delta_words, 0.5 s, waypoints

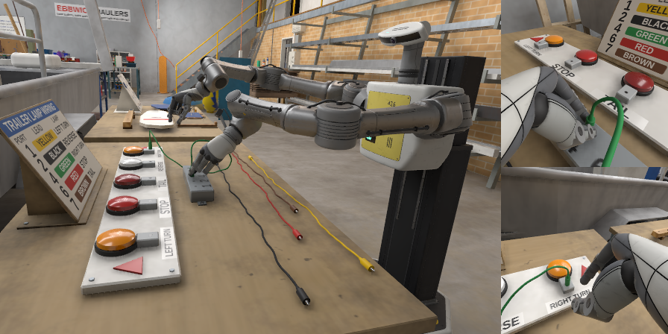R -284 211 1302, -27 90 -35, -88 -8 47, 12, tips 15 31 134, 16 71 136, 7 47 80, -11 44 71. L -159 315 982, -59 80 15, 24 0 97, 1, tips 16 -38 135, 17 -61 135, 7 -49 67, -11 -47 60. Base. Camera 370, 1 29 96, 100 -5 0

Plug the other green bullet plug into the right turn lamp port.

R right 11 down 4 near 5 tipaway 4 ccw 1 tipright 1 open 1t500500500i500500500m500500500r500500500 L left 1 tipaway 0 close 1t500501500i500499500m500500500r500501500 B500500500
